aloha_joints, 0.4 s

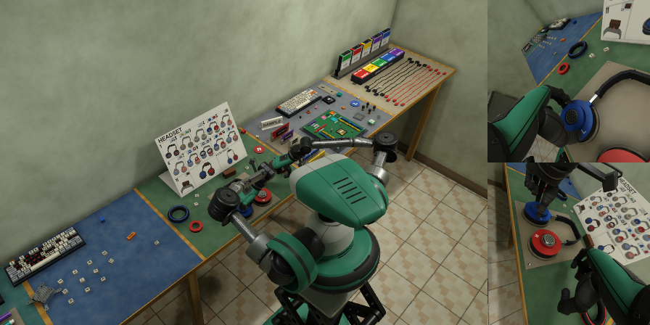R joints 119 76 -117 119 93 -44 -4, 474 -222 60, 0 0 -100, 72 70 0, 28, tips 16 17 107, 16 77 108, 7 44 74, -10 40 66, -21 39 60. L joints 112 5 -111 90 87 -104 155, 470 13 46, 2 -1 -100, -28 -96 0, 52, tips 16 -12 124, 23 -79 125, 6 -78 125, -10 -41 62, -21 -40 56. Torso joints 220. Base. Camera -373 787 1426, 53 -49 -70, -68 -73 0
[1.952, 0.095, -1.937, 1.577, 1.522, -1.811, 2.709, 0.54, 0.016, -0.012, 0.124, 0.023, -0.079, 0.125, 0.006, -0.078, 0.125, -0.010, -0.041, 0.062, -0.021, -0.040, 0.056, 2.070, 1.329, -2.044, 2.077, 1.616, -0.768, -0.065, 0.29, 0.016, 0.017, 0.107, 0.016, 0.077, 0.108, 0.007, 0.044, 0.074, -0.010, 0.040, 0.066, -0.021, 0.039, 0.060, 0.220, 0.000, 0.000, 0.000]

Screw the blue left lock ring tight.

[2.032, 0.315, -1.989, 1.945, 1.159, -1.480, 2.154, 0.39, 0.016, -0.021, 0.124, 0.023, -0.075, 0.124, 0.006, -0.075, 0.124, -0.010, -0.042, 0.058, -0.021, -0.040, 0.053, 2.071, 1.329, -2.043, 2.077, 1.616, -0.768, -0.065, 0.29, 0.016, 0.017, 0.107, 0.016, 0.077, 0.108, 0.007, 0.044, 0.074, -0.010, 0.040, 0.066, -0.021, 0.039, 0.060, 0.220, 0.000, 0.000, 0.000]
